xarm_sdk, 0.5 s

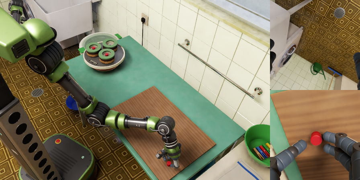R 180 -809 870, -1 0 -100, 47 88 0, 27, tips 0 -22 145, 12 22 147, -12 21 147. L 532 684 954, 33 34 -88, -94 6 -33, 126, tips 0 75 145, 12 -74 147, -12 -74 147. Base. Camera -372 -949 1981, 58 36 -73, 53 -85 0
right.set_servo_cartesian([179.7, -808.8, 869.8, -179.8, -0.2, 151.8])
right.set_gripper_position(179)
right.move_thumb(0.0, -22.4, 145.0)
right.move_index(11.5, 21.5, 146.5)
right.move_middle(-11.5, 21.2, 146.6)
left.set_servo_cartesian([531.8, 684.5, 953.8, -159.2, 20.2, -86.4])
left.set_gripper_position(850)
left.move_thumb(0.0, 75.2, 145.4)
left.move_index(11.5, -74.1, 146.5)
left.move_middle(-11.5, -74.1, 146.5)
base.move(0.0, 0.0, 0.0)

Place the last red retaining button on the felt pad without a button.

right.set_servo_cartesian([180.4, -808.5, 855.5, -179.7, -0.1, 151.8])
right.set_gripper_position(168)
right.move_thumb(0.0, -20.6, 145.4)
right.move_index(11.5, 18.6, 146.4)
right.move_middle(-11.5, 19.0, 146.4)
left.set_servo_cartesian([531.7, 684.6, 953.8, -159.2, 20.1, -86.4])
base.move(0.0, 0.1, 0.0)
